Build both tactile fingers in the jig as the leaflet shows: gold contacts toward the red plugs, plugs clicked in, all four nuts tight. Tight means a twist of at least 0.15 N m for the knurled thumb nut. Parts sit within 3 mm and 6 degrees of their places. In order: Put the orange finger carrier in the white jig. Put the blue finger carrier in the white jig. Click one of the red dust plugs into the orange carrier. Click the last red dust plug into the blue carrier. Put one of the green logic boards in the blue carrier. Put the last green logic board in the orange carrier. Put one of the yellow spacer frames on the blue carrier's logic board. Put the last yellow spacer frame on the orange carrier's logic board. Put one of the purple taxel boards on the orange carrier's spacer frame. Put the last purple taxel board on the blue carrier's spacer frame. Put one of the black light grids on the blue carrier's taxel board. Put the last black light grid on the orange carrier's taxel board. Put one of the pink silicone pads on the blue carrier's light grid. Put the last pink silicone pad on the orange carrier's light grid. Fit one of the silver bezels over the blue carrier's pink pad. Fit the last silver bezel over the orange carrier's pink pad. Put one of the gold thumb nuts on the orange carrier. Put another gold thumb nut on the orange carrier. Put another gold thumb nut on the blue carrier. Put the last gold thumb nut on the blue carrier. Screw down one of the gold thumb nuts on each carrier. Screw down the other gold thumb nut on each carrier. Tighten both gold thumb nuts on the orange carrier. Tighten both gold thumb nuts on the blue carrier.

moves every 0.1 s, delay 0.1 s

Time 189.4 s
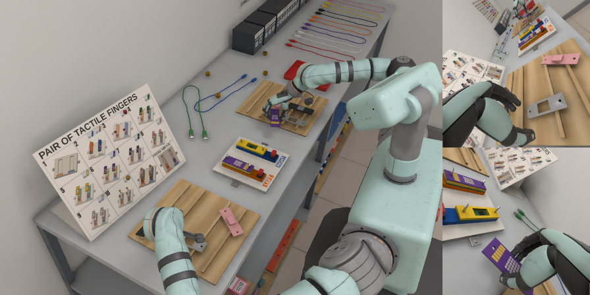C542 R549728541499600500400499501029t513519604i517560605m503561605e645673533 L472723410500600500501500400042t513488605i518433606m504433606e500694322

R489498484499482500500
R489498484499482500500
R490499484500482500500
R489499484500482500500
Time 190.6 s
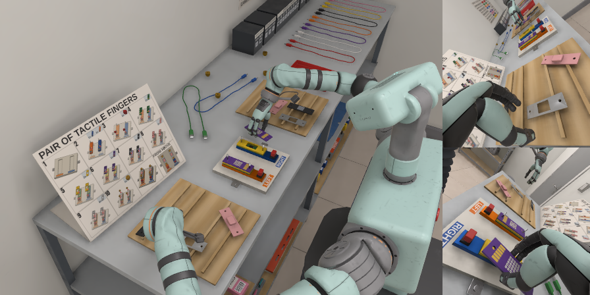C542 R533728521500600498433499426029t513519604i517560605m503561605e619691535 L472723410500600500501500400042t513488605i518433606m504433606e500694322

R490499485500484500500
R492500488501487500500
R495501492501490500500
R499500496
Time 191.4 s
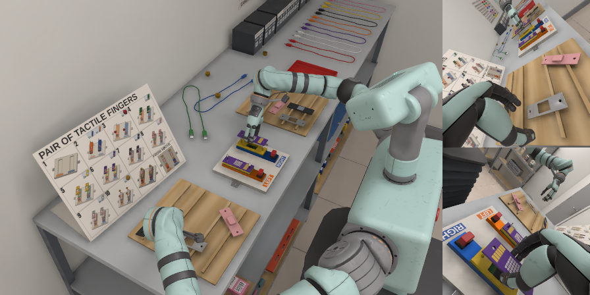C542 R529729515500600499450499413029t513519604i517560605m503561605e610693534 L472723410500600500501500400042t513488605i518433606m504433606e500694322

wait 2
R502499500
L502499500
hold
R501499500
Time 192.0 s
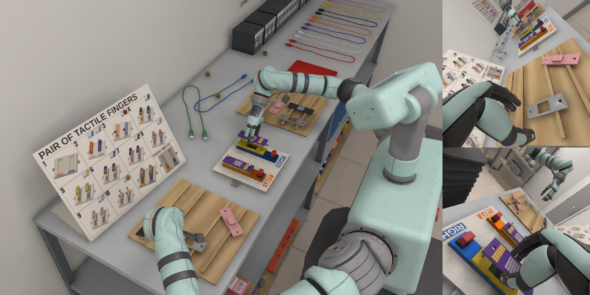C542 R529729516500600499450499413029t513519604i517560605m503561605e610693534 L472723410500600500501500400042t513488605i518433606m504433606e500694322

hold
hold
R501501499
R501504498499500500500
R501504499
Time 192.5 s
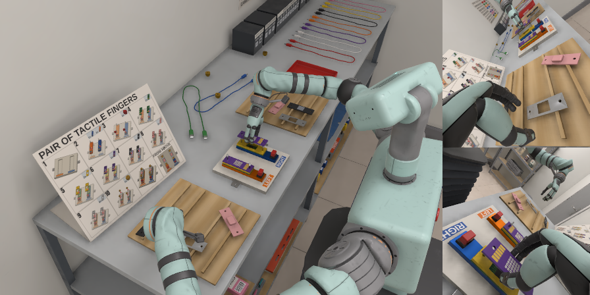C542 R529730515500600498450498413029t513519604i517560605m503561605e610694534 L472723410500600500501500400042t513488605i518433606m504433606e500694322

R501502500
R501501500
hold
R502499499
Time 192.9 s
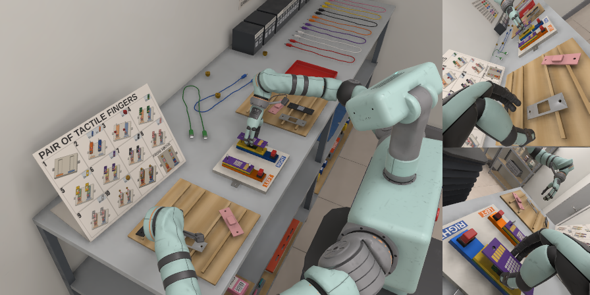C542 R529731516500600498450498413029t513519604i517560605m503561605e610694534 L472723410500600500501500400042t513488605i518433606m504433606e500694322

R502499498
Rt500515496m500496499
R499499499
R499499500
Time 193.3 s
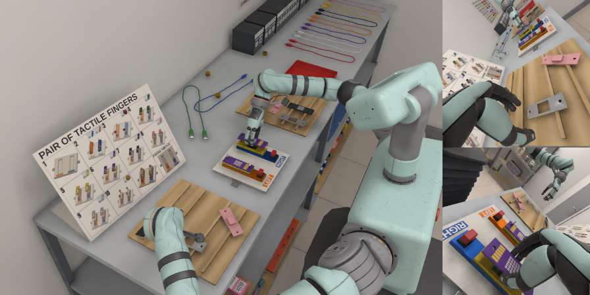C542 R529732515500600498450498413029t512519604i517560605m503561605e610695534 L472723410500600500501500400042t513488605i518433606m504433606e500694322

R500498501
R501499500
hold
hold
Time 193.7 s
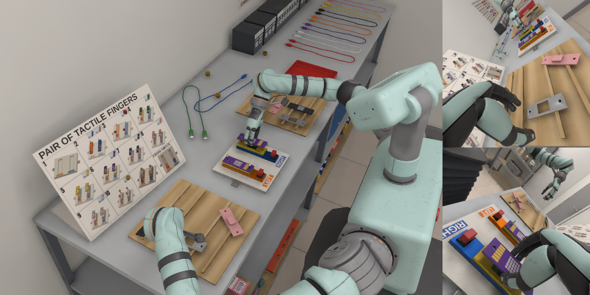C542 R529732515500600498450498413029t512519604i517560605m503561605e610695533 L472723410500600500501500400042t513488605i518433606m504433606e500694322

R501499499
hold
hold
R502501500500501501500
R502503500499501501500
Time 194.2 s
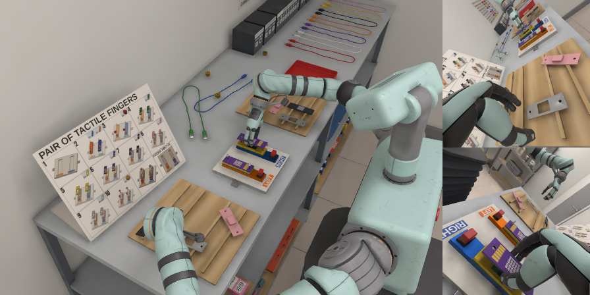C542 R529732515500600498450498413029t512519604i517560605m503561605e611695534 L472723410500600500501500400042t513488605i518433606m504433606e500694322

R501503500
R501502500
R501501500
R501500500
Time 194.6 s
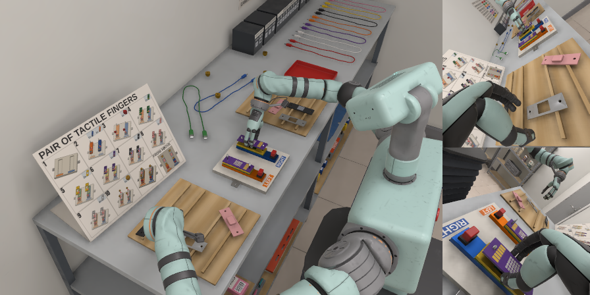C542 R529734516500600497450497414029t512519604i517560605m503561605e611696533 L472723410500600500501500400042t513488605i518433606m504433606e500694322

hold
R500499499
R501499499
R502499500
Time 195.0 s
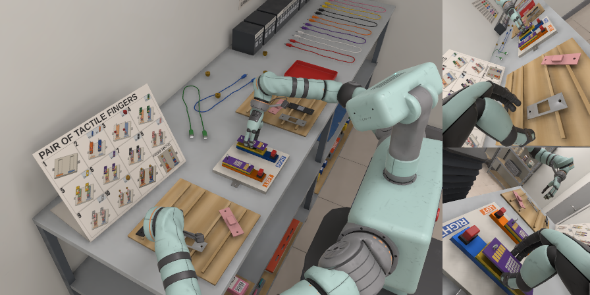C542 R529734515500600497450497414029t512519604i517560605m503561605e611696533 L472723410500600500501500400042t513488605i518433606m504433606e500694322

R501499500
R500499499t502514497i500489497m500495499
hold
R501500499
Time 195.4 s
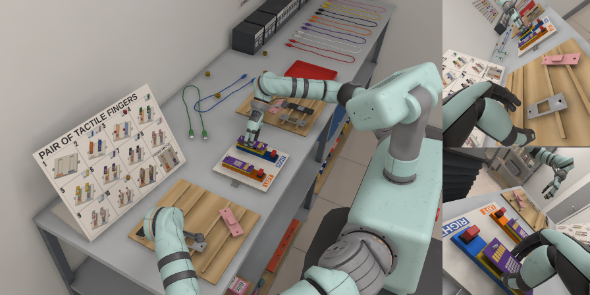C542 R529734515499600497450497414029t512519604i517560605m503561605e611696533 L472723410500600500501500400042t513488605i518433606m504433606e500694322

hold
R501499500
R501498500
hold
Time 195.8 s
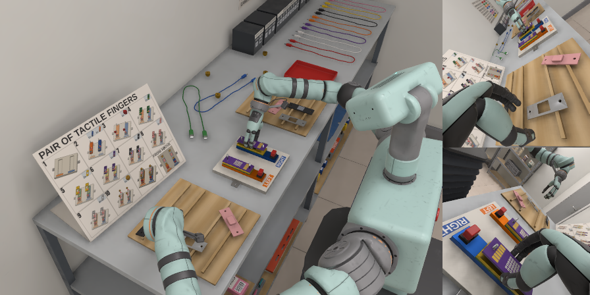C542 R529735516500600497450497414029t512519604i517560605m503561605e611697533 L472723410500600500501500400042t513488605i518433606m504433606e500694322

hold
R501500499501500501500
R501503499502501501500
R501504499502501502500
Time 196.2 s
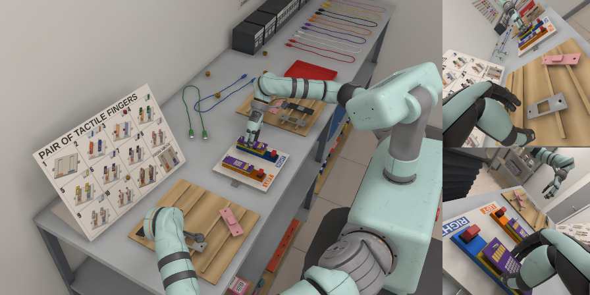C542 R529735515499600498450497414029t512518604i517560605m503561605e611697533 L472723410500600500501500400042t513488605i518433606m504433606e500694322

R501503499
R502502499501500501500
hold
R501500500
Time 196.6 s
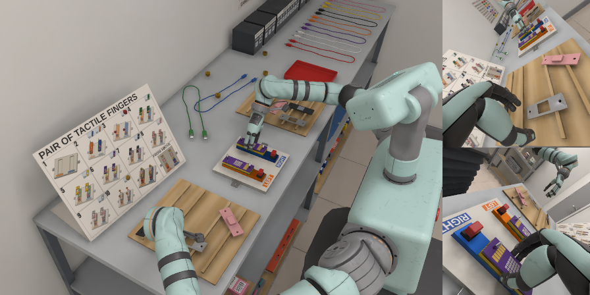C542 R529737515497600500449498414029t512518604i517560605m503561605e613698533 L472723410500600500501500400042t513488605i518433606m504433606e500694322

hold
hold
R501498499
Rt501512498i500493499m500497499
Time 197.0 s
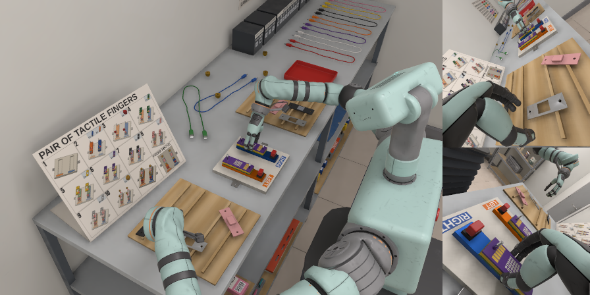C542 R529737515497600500449498414029t512518604i517560605m503561605e612698533 L472723410500600500501500400042t513488605i518433606m504433606e500694322

Rt500504500i500497500m500499500
Rt500499500i500501500m500501500
Rt500499500i500501500m500501500
Rt500498500i500502500m500502500
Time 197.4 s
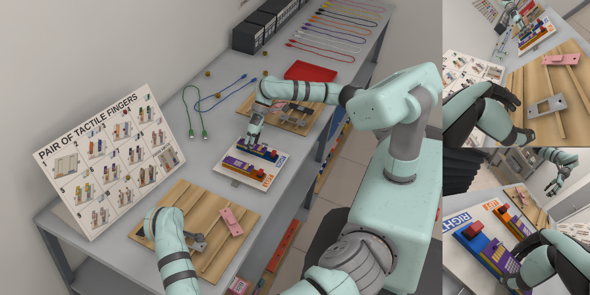C542 R529737515497600500449498414033t512516605i517562605m503562606e612698533 L472723410500600500501500400042t513488605i518433606m504433606e500694322

Rt500498500i500502500m500503500
R501497500t500495500i500505500m500505500
R502491499500501500500i500504500
R503484498500504500500t501497500m500502500
R503483498500510500500
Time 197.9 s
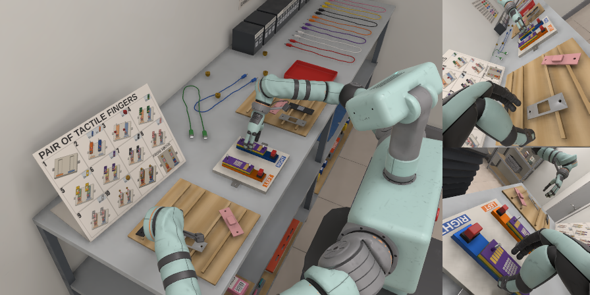C542 R530734515497600500447498416042t512512605i517566605m503567606e613696534 L472723410500600500501500400042t512488605i518433606m504433606e500694322

R503484499500515499500
R503485499500517499500
R502485499500518499500
R502485498500518499500
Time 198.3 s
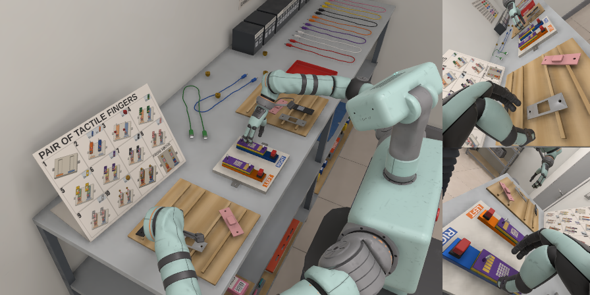C542 R530728515499600501427499432042t513512605i517566605m503567606e619691535 L472723410500600500501500400042t513488605i518433606m504433606e500694322

R502485498499517499500
R502488499499514500500
R502491499500509500500
R502495499500505500500
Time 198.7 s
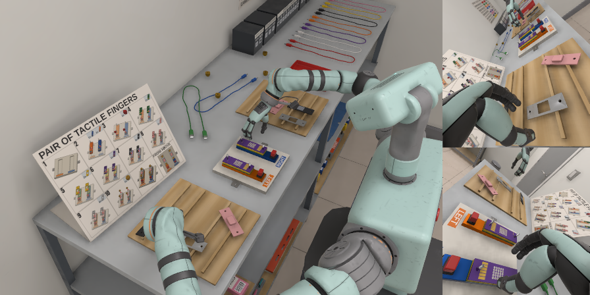C542 R531723514500600500414500448042t513512605i517566605m503567606e622687536 L472723410500600500501500400042t513488605i518433606m504433606e500694322

hold
hold
hold
R501498500 B503493500
B508481500
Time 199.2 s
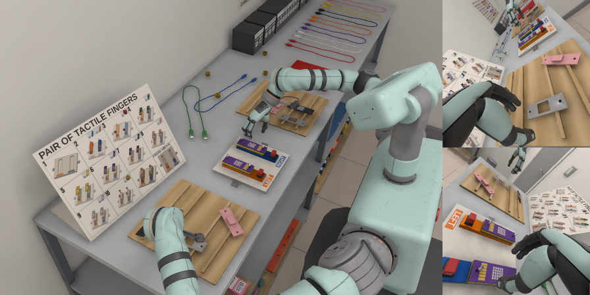C542 R531723514500600500414500450042t513512605i517566605m503567606e622687537 L472723410500600500501500400042t513488605i518433606m504433606e500694323

B513469499
B517458499
B521450499
B523446499
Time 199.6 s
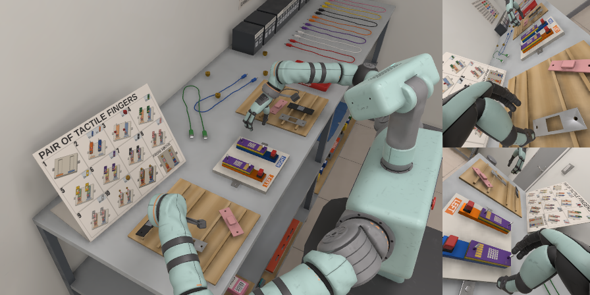C542 R533723531500600500413500450042t513512605i517566605m503567606e625687556 L474723427500600500501500400042t512488605i518433606m504433606e502694343

B523445499
B521448499
B518455499
B515464499
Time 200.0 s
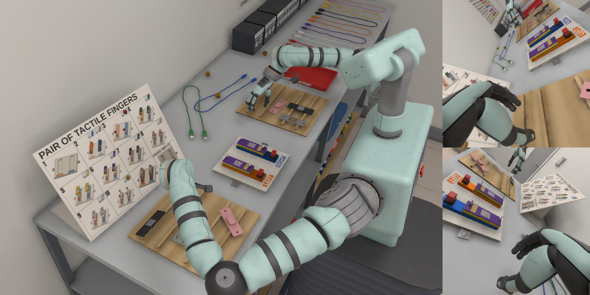C542 R537723557500600500413500450042t513512605i517566605m503567606e629686580 L477723453500600500500500400042t513488605i518433606m504433606e505694366

B511475499
B505488500
L499499495
hold
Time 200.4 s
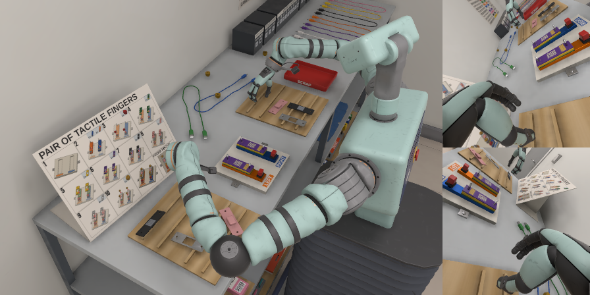C542 R538723567500600500413500450042t513512605i517566605m503567606e629686587 L479723463500600500500500400042t512488605i518433606m504433606e506694374

hold
hold
hold
hold
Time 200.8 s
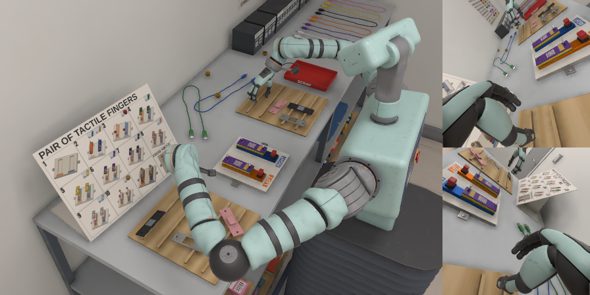C542 R538723566500600500413500450042t513512605i517566605m503567606e629687587 L478723462500600500500500400042t513488605i518433606m504433606e506694374

hold
hold
R511501501500496500500t500501500 L499500495500497500500t500505500i500497500m500496500
R522505505500492500500 L496502492500493500500t500510500i500491500m500490500
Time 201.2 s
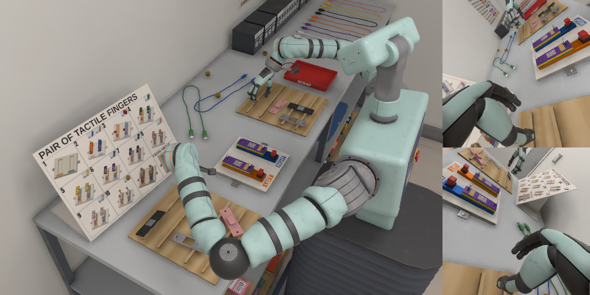C542 R539723566500600500414500449042t513512605i517566605m503567606e631686587 L478723462500600500501500400042t512488605i518433606m504433606e506694373

R535508509500488501500 L494503487499488500500t500515500i500486500m500485500
R545511511499485500500 L492504483499485500500t500517499i500483499m500483499
R550512512499483500500 L491505481499484500500t500515498i500486498m500486499
R551512512499482500500 L491506480499483500500
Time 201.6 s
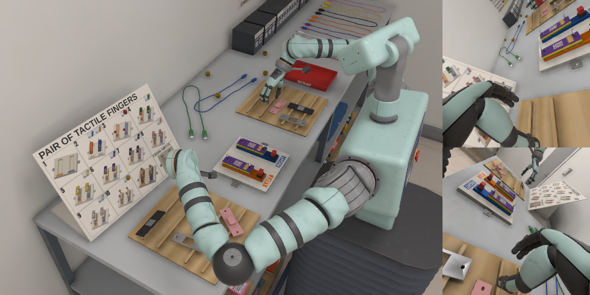C542 R555727570499600499425499434041t513513605i517566605m503567606e646684586 L475726456501600499520499402075t512504604i518416606m504416606e509692367

R550513512500482500500 L490506479499483500500
R548512511500483499500 L489506479499483500500
R539510509499486499500 L490506480499482500500
R527506507499490499500 L490506481499482500500
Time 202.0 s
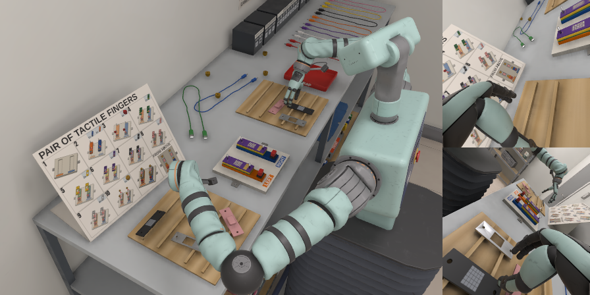C542 R576733575498600499445498417041t513513605i517566605m503567606e658678582 L470729447501600498545498411081t512511603i518411604m504411605e513689361

R515503503500494499500 L489506480499483500500
L489506480499483500500
L490506480499483500500
L490506480499483500500
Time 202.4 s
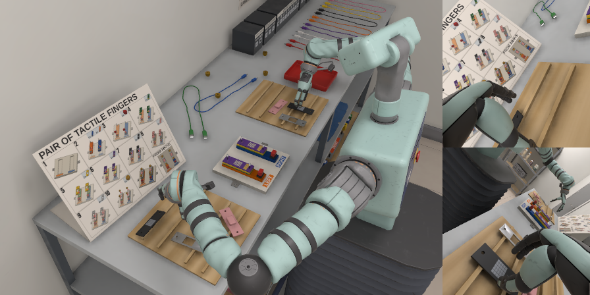C542 R581735576499600498451498413041t513513605i517566605m503567606e659677582 L465732439503600498567496426081t512511603i518411604m504411605e516686358

L491505480499483499500
L491505481500484499500
L493504485500487500500
L496502490499491500500
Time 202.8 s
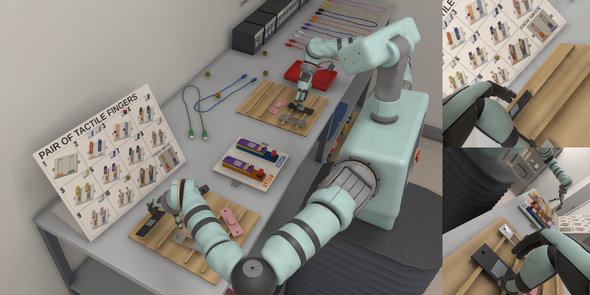C542 R581735576499600498451498413041t513513605i517566605m503567606e659677582 L461735431504600498583495444081t512511603i518411604m504411605e518684356

L498501494
hold
hold
hold
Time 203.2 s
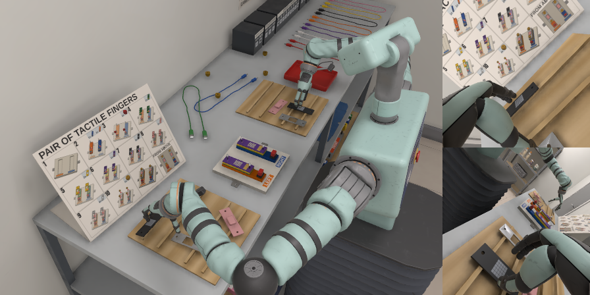C542 R581735576499600498451498413041t513513605i517566605m503567606e659677582 L460736429505600497586495449081t512511603i518411604m504411605e518684355

hold
L501498500
hold
L501499500
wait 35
R501505499 L501505501
R501511499 L500511502
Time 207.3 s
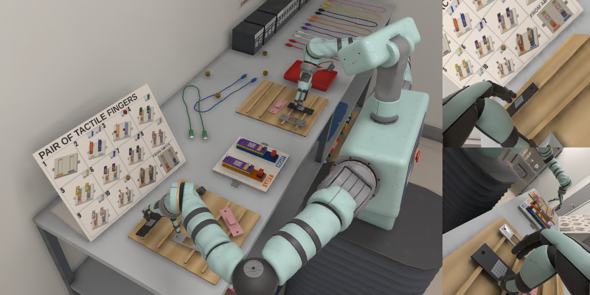C542 R581736576499600498451498413041t513513605i517566605m503567606e659678582 L460737429505600497586495449081t512511603i518411604m504411605e517685356

R501512499 L500510501
R502511499 L500506500
R502508499 L501503500
R501505499
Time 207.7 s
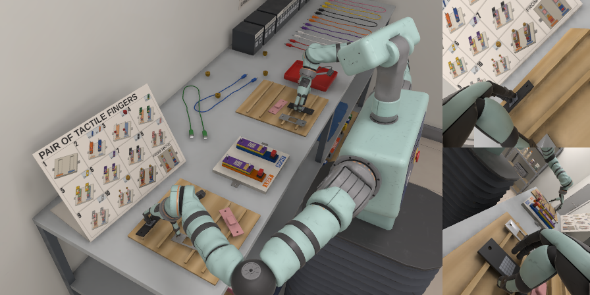C542 R581741576499600498451498413041t513513605i517566605m503567606e659681582 L459740430505600497586495449081t512511603i518411604m504410605e517688356

R501502500 L502499498
L503499498
L504498498m500501501
L504498497
